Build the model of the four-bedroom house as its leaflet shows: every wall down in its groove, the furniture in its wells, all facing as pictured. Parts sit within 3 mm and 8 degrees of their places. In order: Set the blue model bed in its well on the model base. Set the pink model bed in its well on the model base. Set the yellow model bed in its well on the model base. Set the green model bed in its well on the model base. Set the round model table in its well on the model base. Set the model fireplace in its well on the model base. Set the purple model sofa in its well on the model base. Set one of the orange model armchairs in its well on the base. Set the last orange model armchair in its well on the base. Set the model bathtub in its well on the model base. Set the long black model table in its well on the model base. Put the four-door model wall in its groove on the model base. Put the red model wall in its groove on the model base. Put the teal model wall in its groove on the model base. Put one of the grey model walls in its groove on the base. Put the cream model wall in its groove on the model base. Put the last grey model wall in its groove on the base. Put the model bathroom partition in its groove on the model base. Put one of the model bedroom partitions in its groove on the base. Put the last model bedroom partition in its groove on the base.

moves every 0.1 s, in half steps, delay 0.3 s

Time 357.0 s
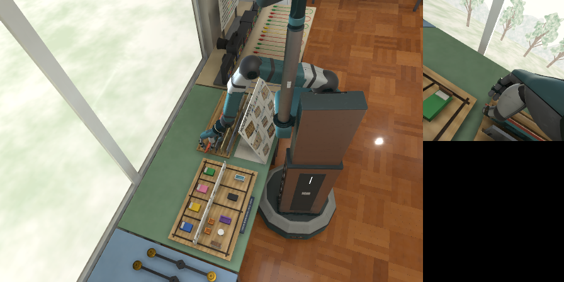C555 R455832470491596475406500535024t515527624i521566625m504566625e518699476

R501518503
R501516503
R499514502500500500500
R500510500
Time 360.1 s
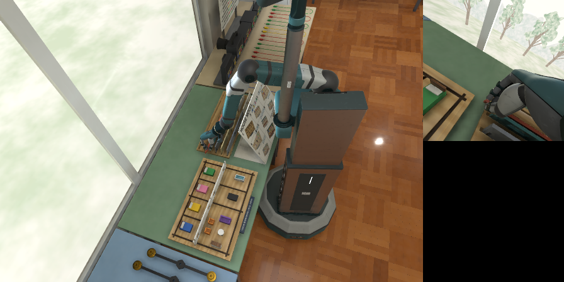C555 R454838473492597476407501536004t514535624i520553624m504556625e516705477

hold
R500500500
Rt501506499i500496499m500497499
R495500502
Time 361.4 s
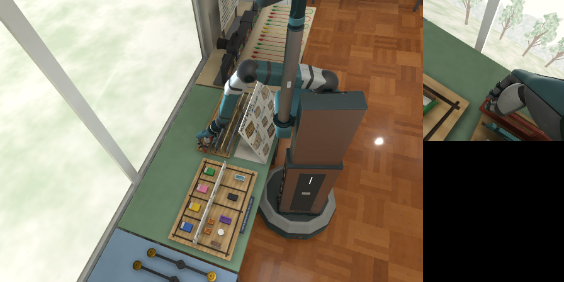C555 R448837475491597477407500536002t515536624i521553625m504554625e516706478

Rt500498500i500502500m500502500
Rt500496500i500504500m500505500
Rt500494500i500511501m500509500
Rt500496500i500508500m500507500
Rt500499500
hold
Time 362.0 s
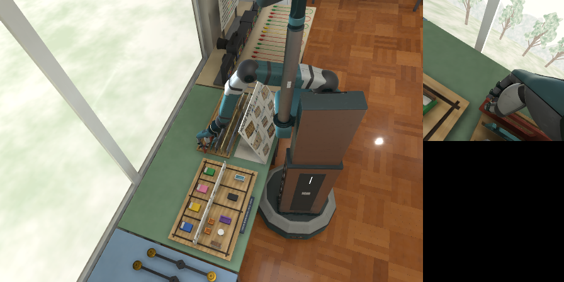C555 R449837475492597477407501536006t515534624i521555625m504555625e516706478

Rt501501500
hold
hold
R505498504501500498500
R509496513
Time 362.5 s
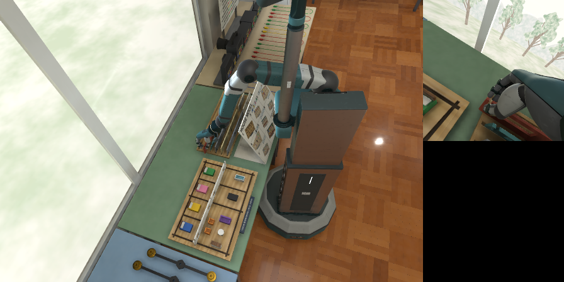C555 R449837475491597477407500536016t515531624i521562625m504562625e516706478

R513496526504500500500
R516496538507500499500
R519498546507500499500
R520498549507500499500
R520498553508500497500
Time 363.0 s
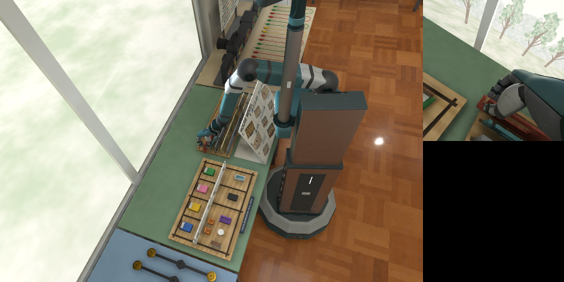C555 R450837477492597478407501536016t515531624i521562625m504562625e516705480

R521500556508500497500
R520500557510500498500
R520500557510500498500
R523500556508500497500
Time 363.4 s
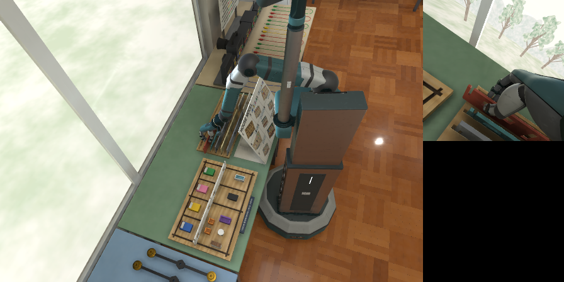C555 R454836488494598483407500536016t515531624i521562625m504562625e517703485

R524500559510500498500
R524500559510500498500
R522500558510500498500
R521500556508500497500
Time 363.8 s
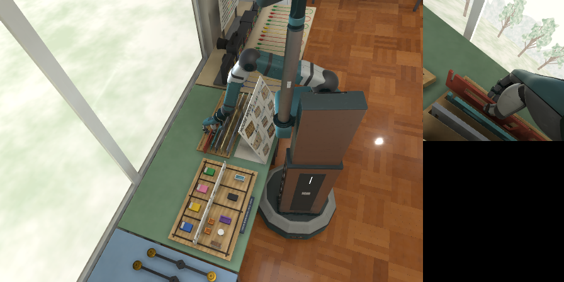C555 R459837500495599490407499536016t515531624i521562625m504562625e519702492

R522498554508500497500
R521498551507500499500
R519500550507500499500
R517500545507500499500
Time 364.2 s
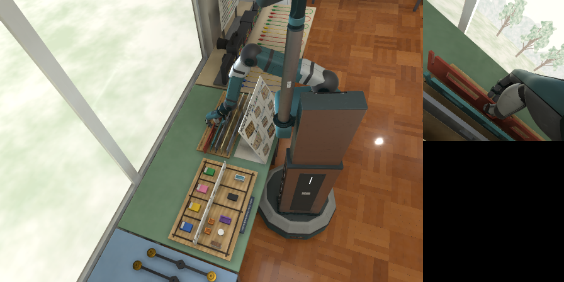C555 R463837512497600496407498536016t515531624i521562625m504562625e521701499

R514500537505500498500
R509500524
hold
hold
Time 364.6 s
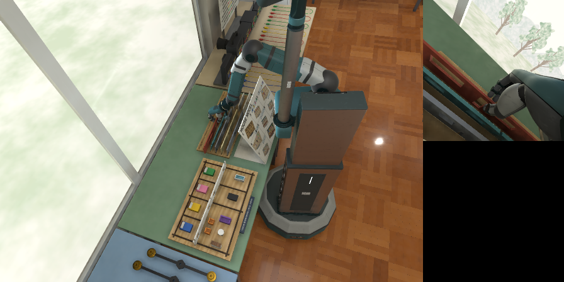C555 R467837522498600502407498536016t515531624i521562625m504562625e523701504

hold
hold
R502500501501500503500
R504502502
hold
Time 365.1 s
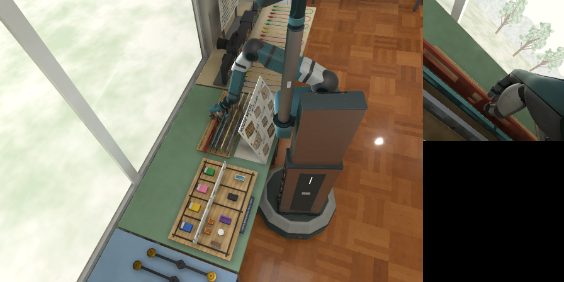C555 R468837525499600503407498536016t515531624i521562625m504562625e524701506

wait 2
R500500500t500505500i500495500m501496500
hold
Rt500505500i500495500m500496500
Rt500505500i500494500m500496500
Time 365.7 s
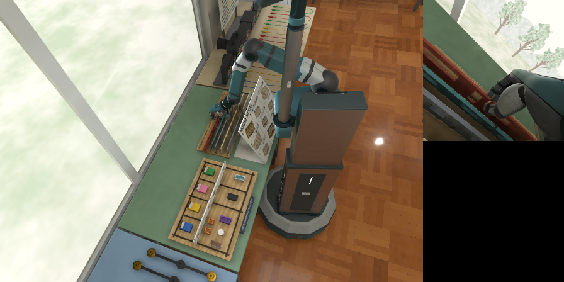C555 R469837525498600504407497536016t515531624i521562625m504562625e524701506

Rt500504500i500495500m500496500
Rt500504500i500494500m500495500
Rt500500499i500499499m500495500
Rt500506498i500495498m500499499
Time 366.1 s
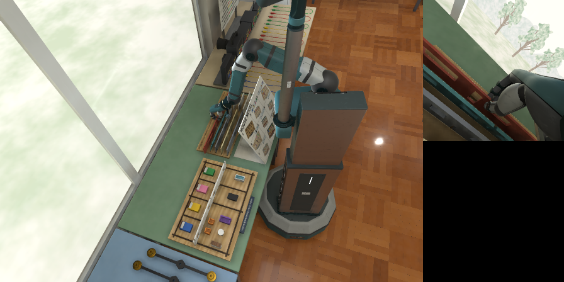C555 R469837525498600504407497536006t515537624i521557626m504558625e524701506

Rt501515495i499490496m500498498
Rt503524491i499486494m500496497
Rt503525490i499484493m500494497
Rm501493497
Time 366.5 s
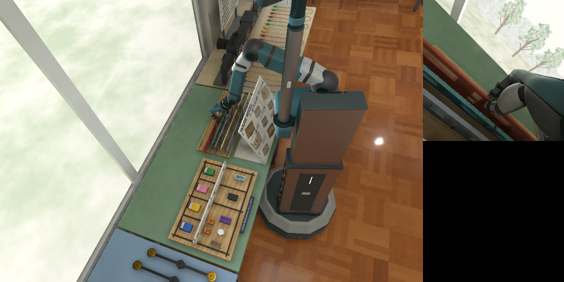C555 R469837525498600504407497536003t515536625i521554626m504554626e524701506

Ri497484493
hold
R500500500t501520492i495486494m500494497
Rt503520492i498488495
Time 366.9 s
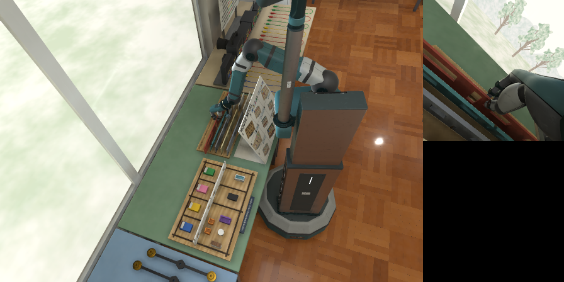C555 R469837525498600504407497536000t516539624i525553626m504554625e524702506

hold
Rt504520492
hold
hold
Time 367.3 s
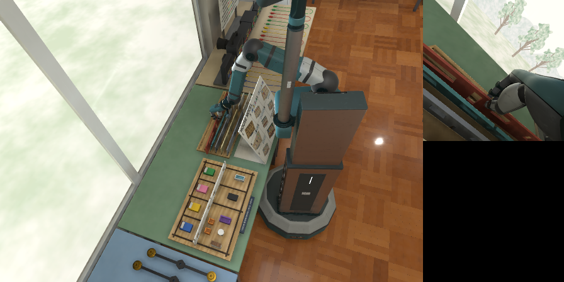C555 R469837525498600504407497536000t515539624i523553626m504555625e524702506

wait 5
R500480500
R500460500
R500448500
R502448501
R502448501
R500448500
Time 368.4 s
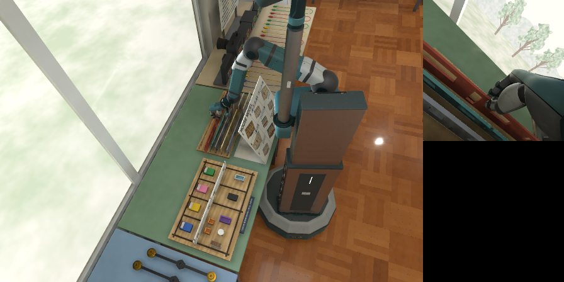C555 R469833525498600504407496536000t516539624i523553626m504555625e525698505

R501454498
R500462500
R500478500
hold
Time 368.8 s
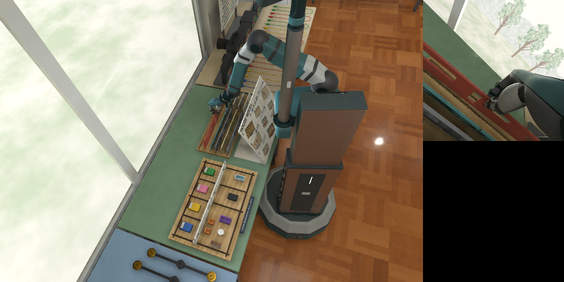C555 R469822525498600504407496536000t516539624i523553626m504555625e529689504

hold
hold
hold
R502472501
